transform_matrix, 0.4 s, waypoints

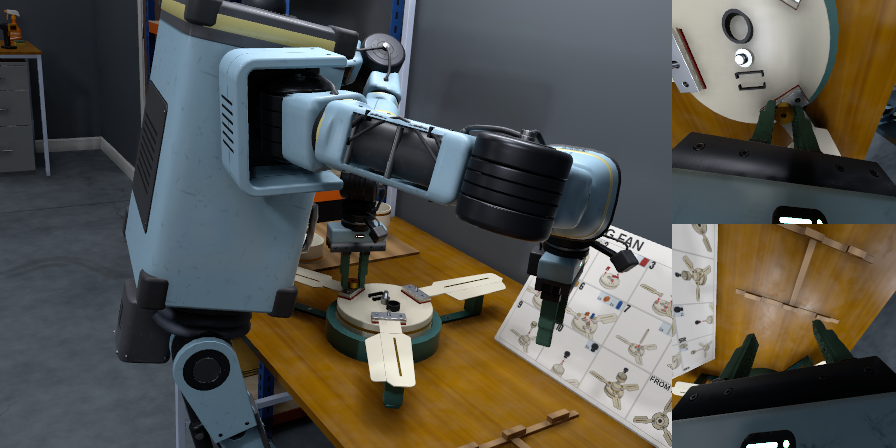R 381 -380 204, 0 0 -100, -76 -65 0, 74. L 240 47 98, 0 0 -100, -99 13 0, 23. Base. Camera -259 -1112 668, 34 88 -34, 94 -34 6
right matrix: 0.653 -0.757 0.002 0.381 -0.757 -0.653 -0.002 -0.380 0.003 -0.001 -1.000 0.204; gripper: 0.074
left matrix: -0.129 -0.992 0.002 0.240 -0.992 0.129 -0.002 0.047 0.001 -0.002 -1.000 0.098; gripper: 0.023
base: 0.000 0.000 0.000

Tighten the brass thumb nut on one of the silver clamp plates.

right matrix: 0.653 -0.757 0.003 0.381 -0.757 -0.653 -0.002 -0.379 0.004 -0.001 -1.000 0.205
left matrix: -0.307 -0.952 -0.006 0.234 -0.952 0.307 0.007 0.049 -0.005 0.008 -1.000 0.095; gripper: 0.011
